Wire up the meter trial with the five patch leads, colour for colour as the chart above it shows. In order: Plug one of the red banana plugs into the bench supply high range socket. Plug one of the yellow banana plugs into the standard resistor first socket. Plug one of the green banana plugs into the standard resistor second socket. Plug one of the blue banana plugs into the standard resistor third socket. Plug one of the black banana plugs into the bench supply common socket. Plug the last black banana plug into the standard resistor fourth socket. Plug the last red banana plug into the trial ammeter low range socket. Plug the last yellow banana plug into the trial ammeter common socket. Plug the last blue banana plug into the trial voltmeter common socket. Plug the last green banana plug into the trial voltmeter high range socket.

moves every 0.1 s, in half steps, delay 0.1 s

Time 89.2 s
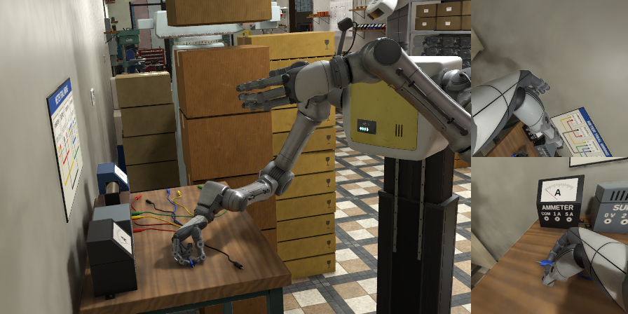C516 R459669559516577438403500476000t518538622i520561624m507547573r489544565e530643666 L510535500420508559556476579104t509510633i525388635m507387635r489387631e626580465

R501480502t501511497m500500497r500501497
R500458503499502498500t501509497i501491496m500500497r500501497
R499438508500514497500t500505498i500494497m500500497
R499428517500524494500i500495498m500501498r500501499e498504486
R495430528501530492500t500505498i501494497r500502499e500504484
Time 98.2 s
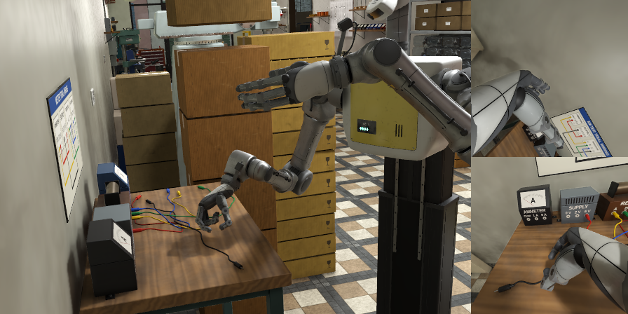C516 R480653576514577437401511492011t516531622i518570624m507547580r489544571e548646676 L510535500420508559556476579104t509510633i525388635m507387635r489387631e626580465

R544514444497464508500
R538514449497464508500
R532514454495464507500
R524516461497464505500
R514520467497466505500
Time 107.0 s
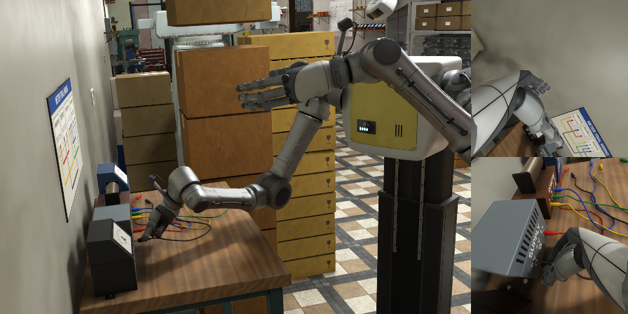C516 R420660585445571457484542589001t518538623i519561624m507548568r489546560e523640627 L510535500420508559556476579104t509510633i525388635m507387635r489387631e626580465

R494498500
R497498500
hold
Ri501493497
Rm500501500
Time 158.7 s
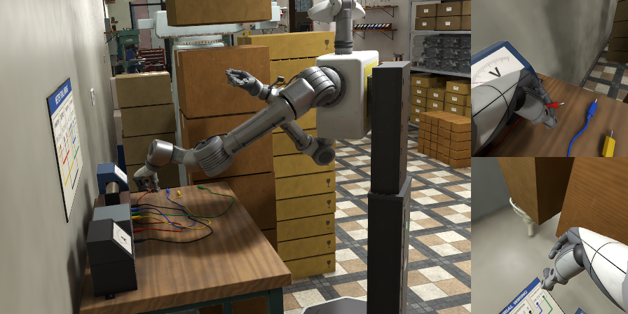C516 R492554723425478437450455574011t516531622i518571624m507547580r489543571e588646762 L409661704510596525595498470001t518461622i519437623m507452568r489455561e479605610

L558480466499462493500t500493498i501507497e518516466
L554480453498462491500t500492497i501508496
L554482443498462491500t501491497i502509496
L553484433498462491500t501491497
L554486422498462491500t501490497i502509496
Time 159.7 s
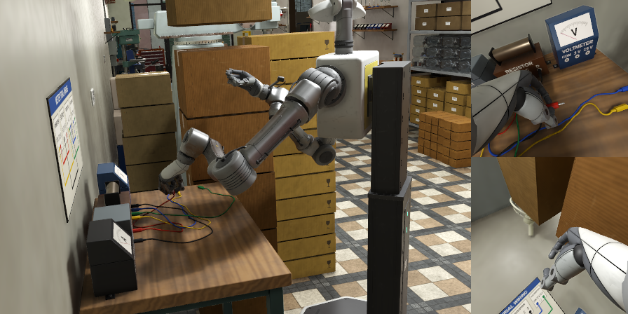C516 R492554723425478437450455574011t516531622i518571624m507547580r489543571e589646762 L437653663502595532589483542000t518461622i520438623m507452568r489453560e496609579

L540494394501464492500
L537494394501464492500e545478432
L535496393502466493500e548472430
L532496390502466493500e552470431
L531496389502466493500e557468435
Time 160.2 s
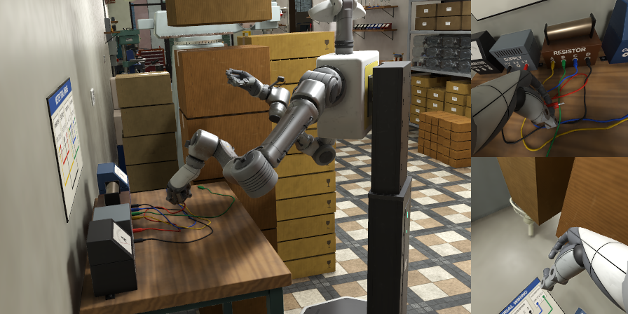C516 R492554723425478437450455574011t516531622i518571624m507547580r489543571e588646762 L446652636498594535572478566000t518461622i520438623m507452568r489453560e511603559

L528498391503466495500e558462439
L526500390503466495500
L524500390503466495500t501492497i501508497
L518500389505464496500t501493497i500507497
L516500391505462496500t501492497i501508496
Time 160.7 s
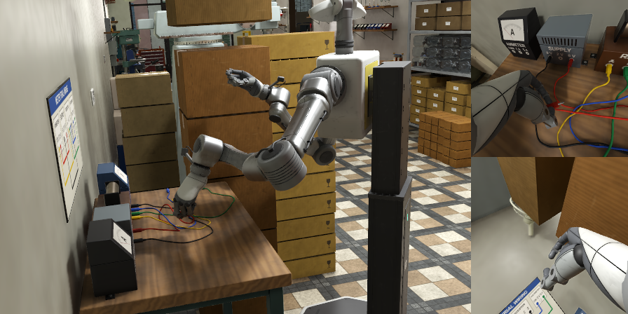C516 R492554723425478437450455574011t516531622i518571624m507547580r489543571e589646762 L452652606490592538546471584000t518460622i519438623m507452568r489453560e529593544

L514502390505462496500t501491497i501509496e558474466
L511504393505464496500e552480474
L506506397503462497500t501494498i501506498e542488482
L503506402504462499500t501495498i501505498
L498508409504462499500t501494497i501506497
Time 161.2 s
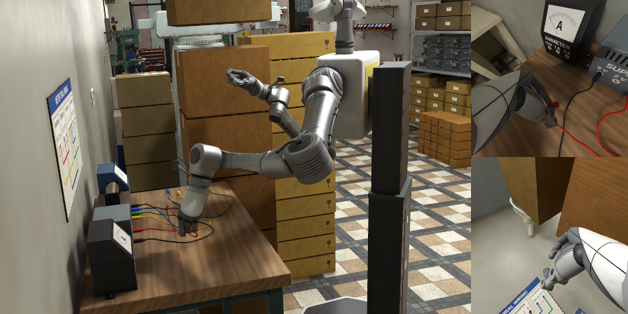C516 R492554723425478437450455574011t516531622i518571624m507547580r489543571e588646762 L453653578480590538514464592000t518461622i519438624m507452568r489453560e543588537

L493510416504462499500t501492497i501507496
L487510427506462500500t501491497i501508496
L483510435506462500500t501490496i502509495e497512505
L472514443506466500500t501490496e479512510
L451522447503476500500t501489496i502510495
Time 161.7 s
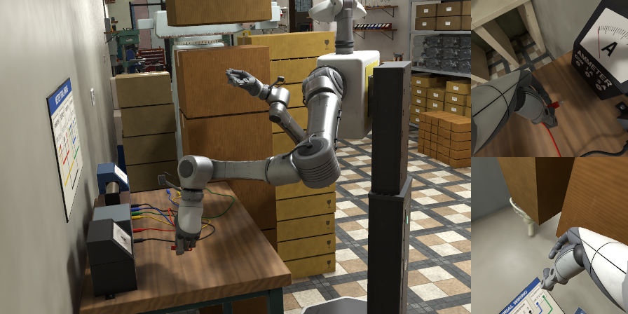C516 R492554723425478437450455575011t516531622i518571624m507547580r489543571e589646762 L448657557468588535481458589000t518461622i519438623m507452568r489453560e544592538

L455520460501486502500t501489496
L477506483
L497498497498498501500
L504494502t501491497i501509496
Lt501494498i501505498
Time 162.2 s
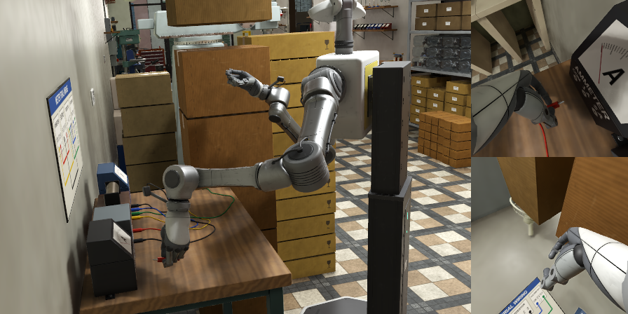C516 R492554723425478437450455575011t516531622i518571624m507547580r489543571e589646762 L442660552465588533475457587000t518461622i519438623m507452568r489453560e540594540

Lt501495498i501504498r500501501
Lm500500501
L500498500
Lr500500501
hold
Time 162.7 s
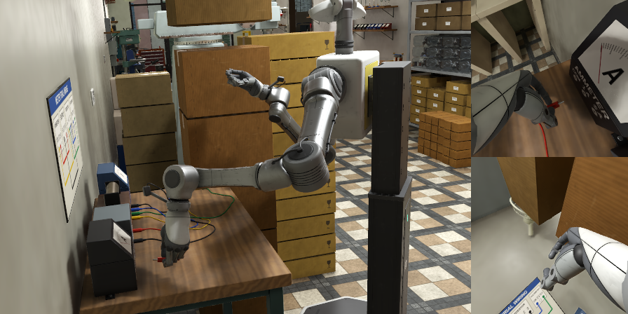C516 R492554723425478437450455575011t516531622i518571624m507547580r489543571e589646762 L441660552465588533475458587000t518461622i519438624m507452569r489454561e540594540

hold
L483498496500500494500
L462498490502500487500
L453498488504498486500i501505498m500500501
L455498491502498487500t501494498i501506497m500501500
L472496495t501493498i501507497m500500499r500500499
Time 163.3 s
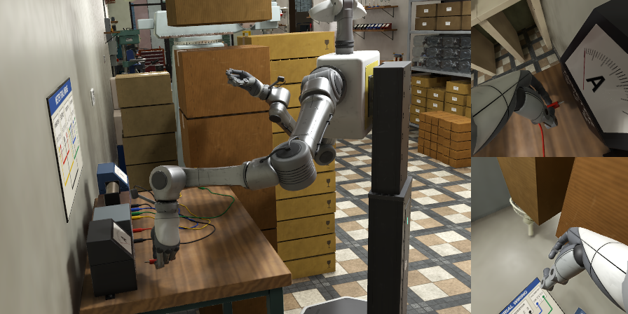C516 R492555723425478437450456575011t516531622i518571624m507547580r489543571e589646762 L433660550472590535471458586000t518461622i519438624m507452569r489454562e527594545

L489494496t501492497i501508496
L497494497t501493498i501507497
L497496500t501496498i501505498
L496498501500500500500m500500501
L497498500r500500501
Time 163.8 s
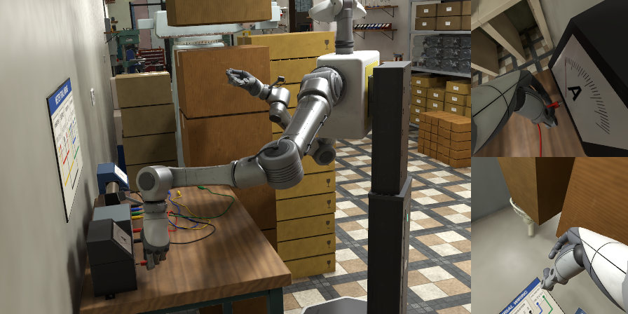C516 R492554723425478437450455575011t516531622i518571624m507547580r489543571e589646762 L430660549474590535470458586000t518461622i519438624m507452568r489454561e524594546

Li500504498
hold
hold
L501498502
Lt501494498i501505497m500500501
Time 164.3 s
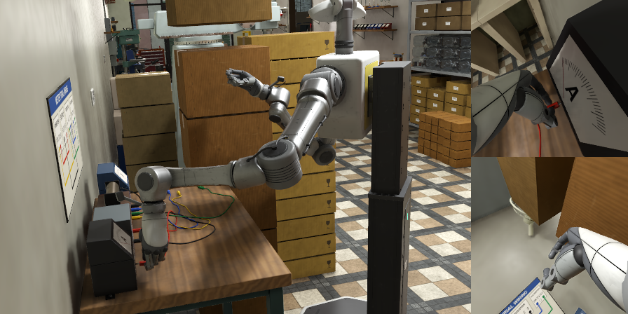C516 R492554723425478437450455575011t516531622i518571624m507547580r489543571e589646762 L429660549474590535470458586000t518461622i519438623m507452569r489454562e524594546

Lt501490497i501508496
Li502509496m500500499
L500496500r500500499
L497496500t501490496
L494498500t501490496i501510495
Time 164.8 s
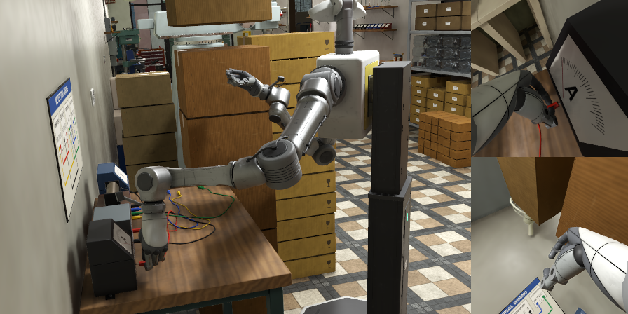C516 R492554723425478437450455575011t516531622i518571624m507547580r489543571e589646762 L429660549474590535470458586000t518460622i520438624m507452568r489454561e523594547

L493498498t502488495i502512494
Lt502489496i502511495
Lt501488495i502512494
Lt502486494i502514492
Lt502488495i502512494m500500499
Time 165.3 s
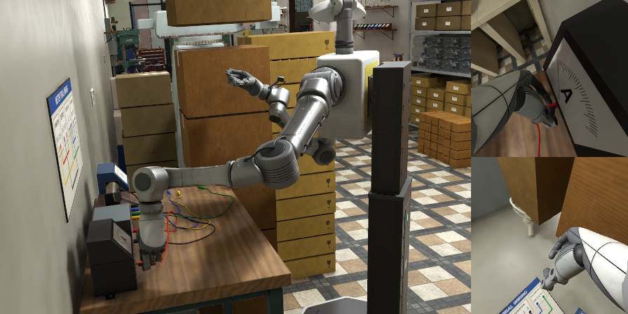C516 R492554723425478437450455575011t516531622i518571624m507547580r489543571e589646762 L427660549474590535470458586000t518461622i519438624m507452568r489454561e522594547

Lt502485494i503514493
Lt502490496i502509495r500499499
Lt501489495i501511494
Lt501490496i500510495
hold
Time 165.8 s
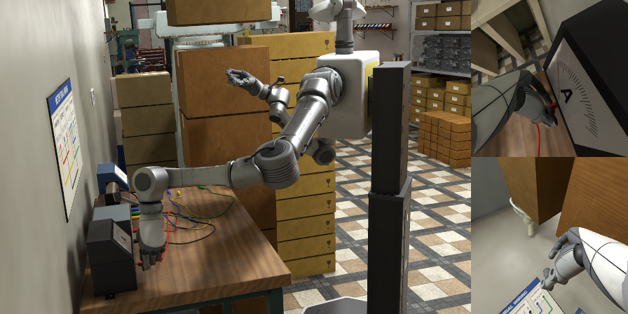C516 R492554723425478437450455575011t516531622i518571624m507547580r489543571e589646762 L427660549474590535470458586000t518461622i519438624m507452567r489453560e522594547

Li502509495
hold
hold
Lt501494498i501505498
L504498502t500499500i500501500
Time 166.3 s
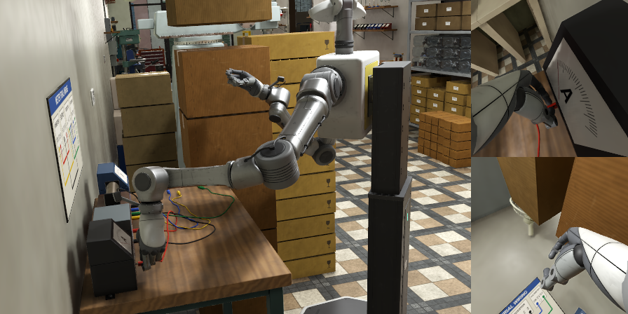C516 R492554723425478437450455575011t516531622i518571624m507547580r489543571e589646762 L427660549474590535470458586000t518461622i519438624m507452567r489453560e522594547

Lt500501500i500499500
hold
Lt500502500i500498500
hold
Lt499505500i499495500
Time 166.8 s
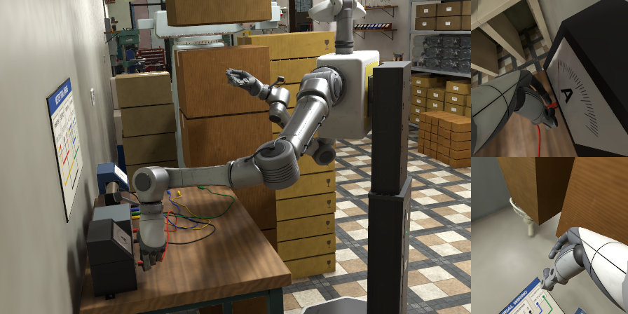C516 R492554723425478437450455575011t516531622i518571624m507547580r489543571e589646762 L428660549474590535470458586003t517463622i519436624m507452567r489453560e522594547

Lt499507500i499493500m500501506r500502505
Lt499505500
Lm500500506r500503507
L503496500m500500507r500502507
hold
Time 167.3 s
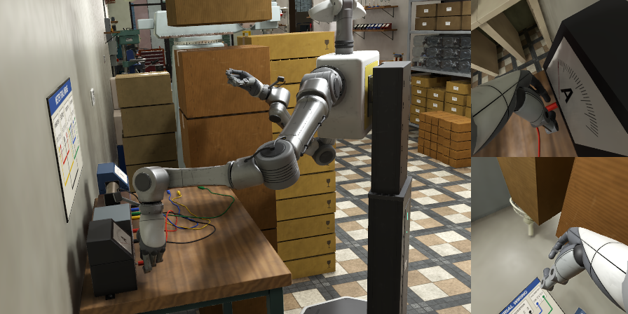C516 R492554723425478437450455575011t516531622i518571624m507547580r489543571e589646762 L428660549474590535470458586011t516469622i518430624m507453577r489457569e522594547

Lm500500505
Lr500500501
Lr500500501
L506498500
L507498502498498507500
L507500502493494519500
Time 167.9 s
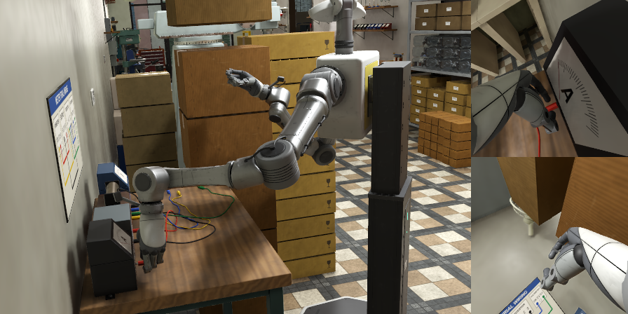C516 R492554723425478437450455575011t516531622i518571624m507547580r489543571e589646762 L428660549473590534470458586012t516469622i518429624m507453580r489457571e524594546

L508502503491490529500
L508502506492490533500e546522489
L508502506490490535500e547526494
L507502505490488535500e547540502
L507502505494490529500e539548511
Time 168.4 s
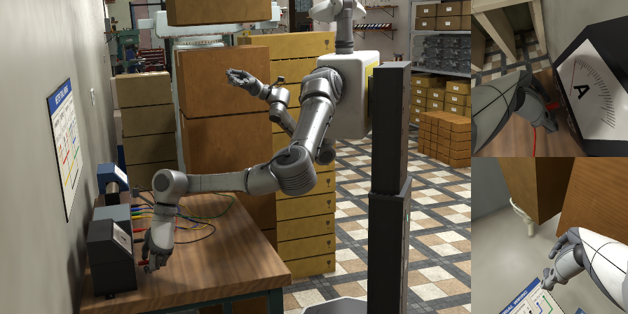C516 R492554723425478437450455575011t516531622i518571624m507547580r489543571e589646762 L428661549447582523474459587012t516469622i518429624m507453580r489457571e536601544

Le520532511
hold
hold
hold
L501500502t501496500i500503500
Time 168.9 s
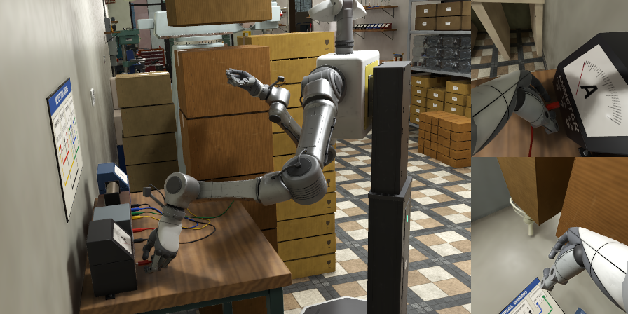C516 R492554723425478437450456575011t516531622i518571624m507547580r489543571e589646762 L428661549439577520476458587012t516469622i518429624m507453580r489457571e539605546

Lt501495500i500505500e499516508
Lt501495500i500505500
Lt501495500i501505500
Lt501495500i501505500
Lt500499500i500505500
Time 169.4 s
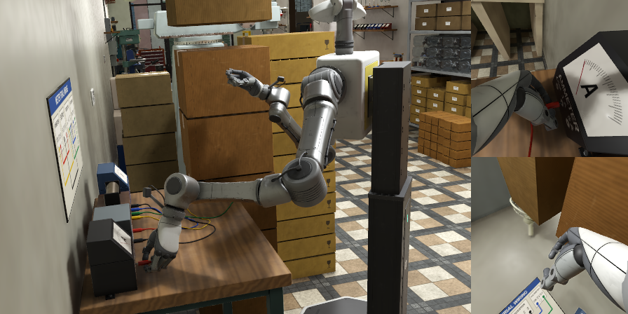C516 R492554723425478437450455575011t516531622i518571624m507547580r489543571e588646762 L428661550439577520476458587003t517463623i519435624m507453580r489457571e539607547

Lt500496498i500504498
Lt501487495i502512493m500500497r500500498
Lt502479491i504518489r500500497
L504496502t502478490i504520488m500500496r500500497
Lt502478490m500500497r500500497
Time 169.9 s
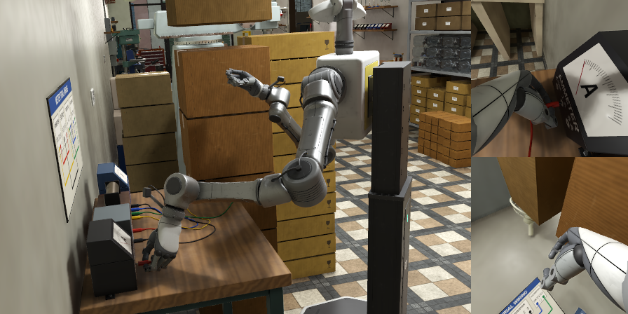C516 R492554723425478437450455575011t516531622i518571624m507547580r489543571e588646762 L428661550439577520476458587000t518460622i519438623m507453577r489456568e539607547

Lt502479491m500500497r500500497
Lt502479491m500500497r500500497
Lt502480492m500500497r500500497
L503496500t502480492m500500497r500499497
L502492499t502480491m500500497r500499497
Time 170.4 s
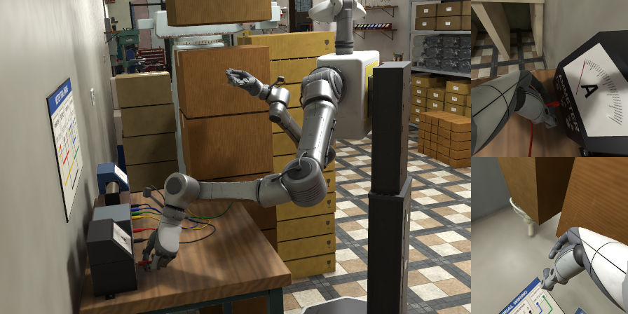C516 R492554723425478437450455575011t516531622i518571624m507547580r489543571e588646762 L428661550439577520475458587000t518460622i520437623m507452572r489456564e539607547

L499492498t502479491m500500497
L493494498t502480491m500499497r500499498
L490496498t502480491
L492496499t502480491r500499499
L490496498t502480492r500499499
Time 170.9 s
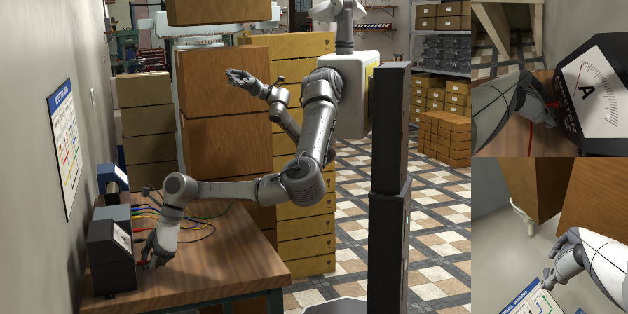C516 R492554723425478437450455575011t516531622i518571624m507547580r489543571e588646762 L427661549439577520475458587000t518460621i520437623m507452568r489455561e538607547

L487498498t502480492
L490498498t502480492
Lt502479491
Lt502479491
Lt502479491
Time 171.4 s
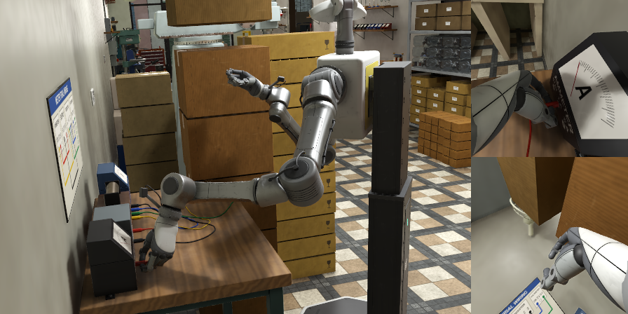C516 R492554723425478437450455575011t516531622i518571624m507547580r489543571e588646762 L426661549439577520475458587000t518460621i520438623m507451568r489454560e537607547

Lt502479491
Lt501489497i501511495
L496496498t500500501i500501500
L499496498t500501500i501500500
Li501499500
L504498502t500500499
L507496502t500500499i500499499
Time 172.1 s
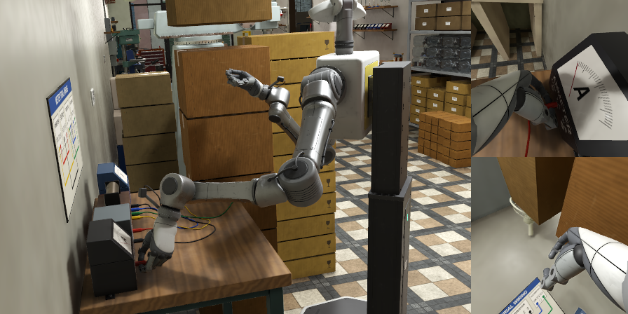C516 R492554723425478437450455575011t516531622i518571624m507547580r489543571e588646762 L425661549439577520476458587003t518463622i520436624m507451568r489454560e537607547

L511488501t499504499i499495499m500500501r500500501
L515472503t499506500i498493500m500501506r500502505
L520462514497508500500i498495500m500502508r500501506
L527466532493520501500m500501508r500501506
L530474553491530502500m499500506r500501506e524480482
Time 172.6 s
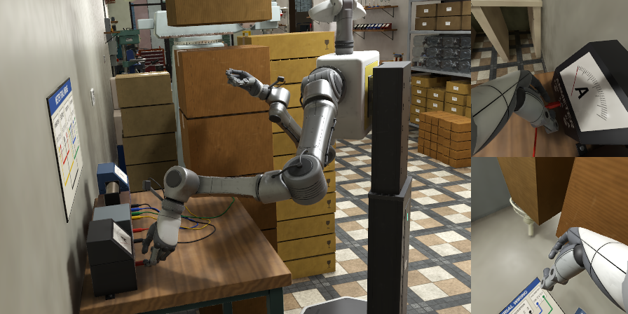C516 R492554723425478437450455575011t516531622i518571624m507547580r489543571e588646762 L429655552440577522482460590011t517468622i518429623m507453576r489455566e541604544

L527478574491534502500e517482486
L522484589491534502500m500500502r500501503e506492495
L520488599491532502500e494500502
L517490605493530504500m500500501r500500501e490506506
L515490606494528502500e482510510
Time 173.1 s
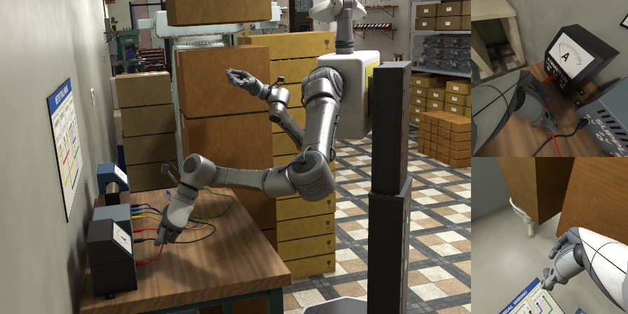C516 R492554723425478437450456575011t516531622i518571624m507547580r489543571e589646762 L435651577447578532510468594012t517469622i518429623m507453579r489457571e542602543

L515492606494526502500e476516515
L514494605495526504500e472518519
L511496604495524504500e467522523
L509496606495524504500e462526530
L509496606495524504500e461528534
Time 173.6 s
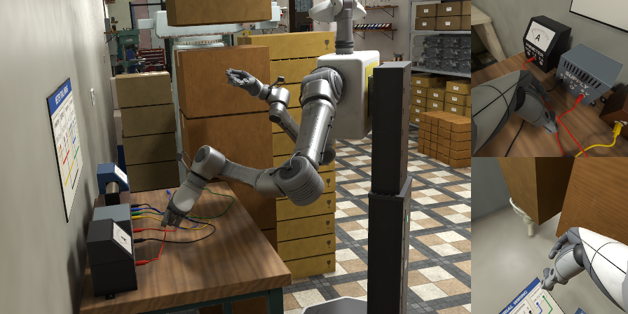C516 R492554723425478437450455575011t516531622i518571624m507547580r489543571e588646762 L438650609453579540535475590012t517469622i518429623m507453580r489456571e534608549

L511498607498522504500e460530540
L509500606498522504500e459530544
L508498607495522504500e457532548
L508500607495522504500e456532554
L508502607497522505500e458532555
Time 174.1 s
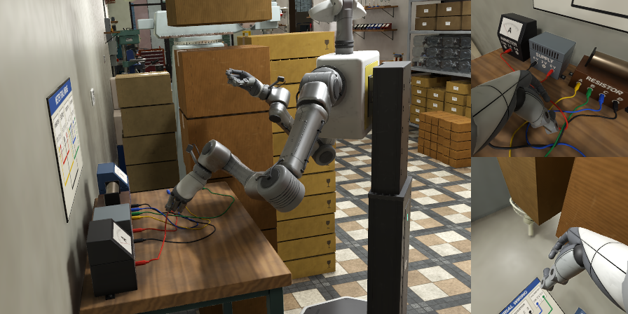C516 R492554723425478437450456575011t516531622i518571624m507547580r489543571e589646762 L439651635458579545552480583012t517469622i518429623m507453580r489456571e522617562

L507502605498524504500e460530558
L507502605498524504500e462528560
L504502605497522505500e461524562
L504504605498524507500e463522564
L504506605498526507500e467518563
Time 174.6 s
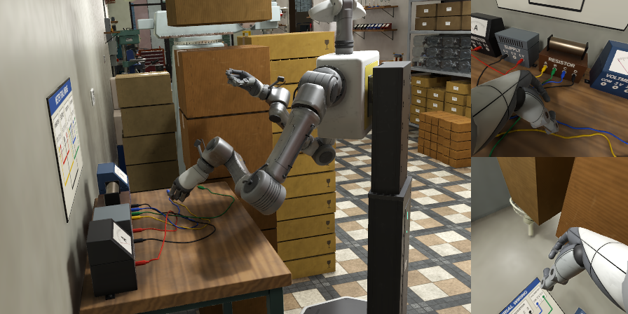C516 R492554723425478437450456575011t516531622i518571624m507547580r489543571e588646762 L440652667465579551571487569012t517469622i518429623m507453580r489456571e511624578

L504508605498526507500e467516563
L502508604498526507500e469512562
L502512604499530508500e472508559
L500514601499532508500e474502552
L498516592498534510500e476498542
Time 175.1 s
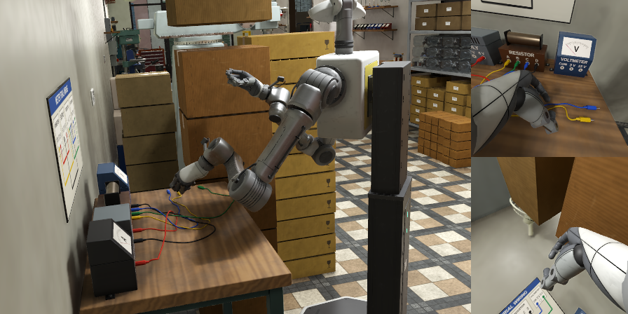C516 R492554723425478437450456575011t516531622i518571624m507547580r489543571e588646762 L440655693473578557586493550012t517469622i518429623m507453580r489456571e503627595

L495522573499536511500e480494528
L492528555501534510500e485492510
L492522531501526507500
L495510510
hold
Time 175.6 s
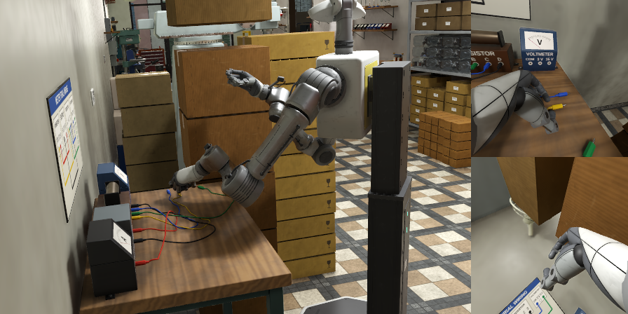C516 R492554723425478437450456575011t516531622i518571624m507547580r489543571e588646762 L438661707482577561596500527012t517469622i518429623m507453580r489456571e499625599

L503498497
hold
hold
L485514516
L472528529500502500500
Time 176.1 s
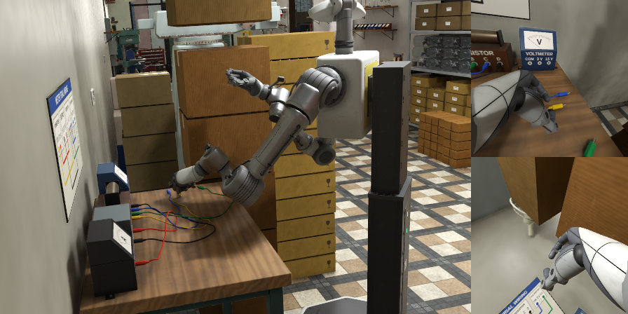C516 R492554723425478437450455575011t516531622i518571624m507547580r489543571e588646762 L436663709482577562596500527012t517469622i518429623m507453580r489456571e499626600

L477530525
L491526513
L500518503
L503510500
L502506499
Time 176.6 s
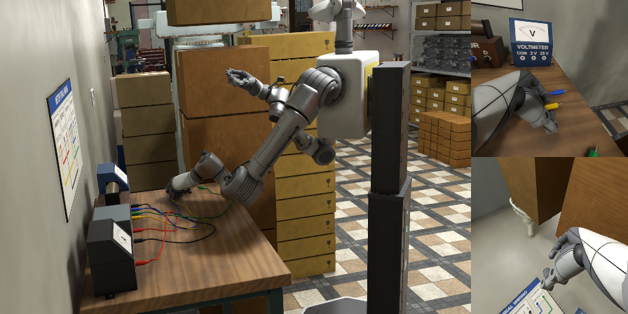C516 R492554723425478437450455575011t516531622i518571624m507547580r489543571e588646762 L433668711483577562596500526012t517469622i518429623m507453580r489456571e500628605

hold
Li500501501
Lt500500501
Li500501500
hold
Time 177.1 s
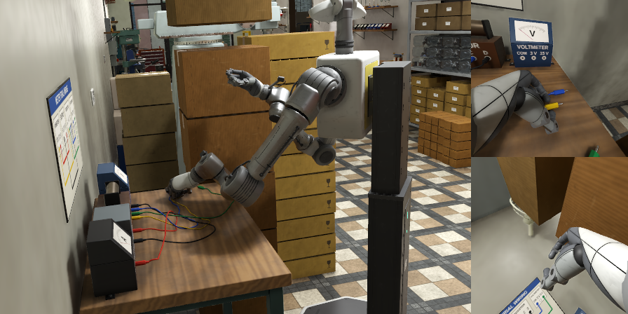C516 R492554723425478437450455575011t516531622i518571624m507547580r489543571e589646762 L433668711483577561596501527011t517469622i518430624m507453580r489457571e500628605

Lt500499501i500502500
Lt501496500i501505500
Lt501495500
Lt501495500i501505500
Lt501496500i500505500
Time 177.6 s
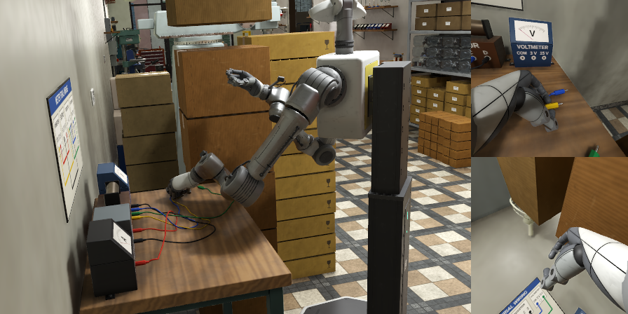C516 R492554723425478437450455575011t516531622i518571624m507547580r489543571e588646762 L433669711483577561596501527004t517464622i519434624m507453580r489457571e499628605

Lt501496500i500505500
Lt501495500i500503500
Lt500497499i500504498
Lt501492497i502509496m500500497r500499498
Lt501489496i502513494r500500497
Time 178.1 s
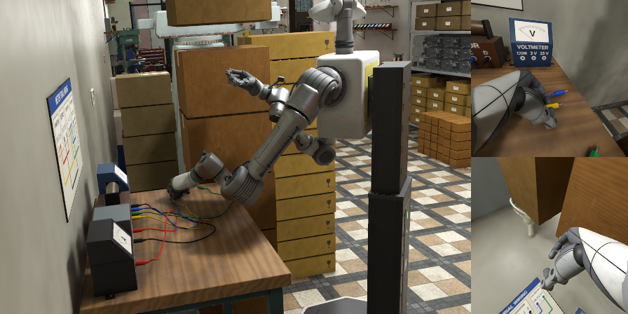C516 R492554723425478437450455575011t516531622i518571624m507547580r489543571e588646762 L433669711483577561596501527000t518461622i519437624m507453579r489456570e500628605

Lt501489496m500500496r500500497
Lt501489496m500500497r500500497
Lt501489496m500500497r500500497
Lt501489497m500500497r500500497
Lt501489497m500500497r500500497
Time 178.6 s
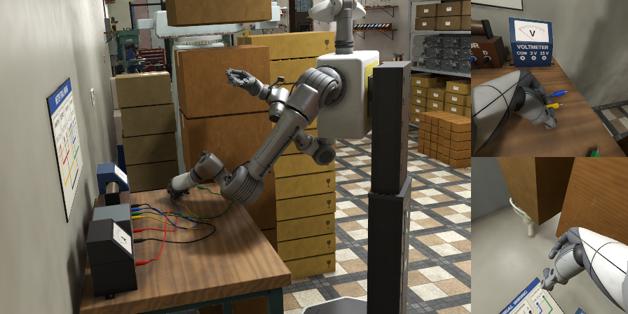C516 R492554723425478437450455575011t516531622i518571624m507547580r489543571e588646762 L433669711483577561596501526000t518461622i519438624m507453574r489456567e499628605

L506500500t501489496m500500497r500499497
L506486500e493494498
L504468499502498499500t501489496m500500497r500499497e488488495
L503460485503486497500t501491497i502510496m500499497r500499497e495494497
L505462466503472495500t500494498i501506497e505504496
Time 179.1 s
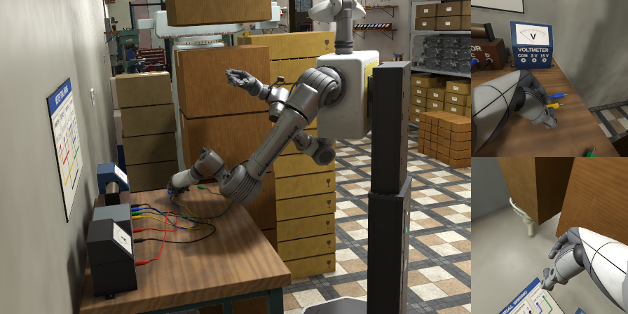C516 R492554723425478437450456575011t516531622i518571624m507547580r489543571e588646762 L433664710481577561595499531000t518461622i519438624m507453569r489454562e498627604

L510468444503466492500t500495498m500499499r500499498e515508487
L510474426504464489500t500493498i501507497m500499500e522508473
L509480410503466492500t501492497i502508496e526506459
L511484400503468492500t501491497i502509496e528504450
L512486395503470492500t501490496i502510495e531500444
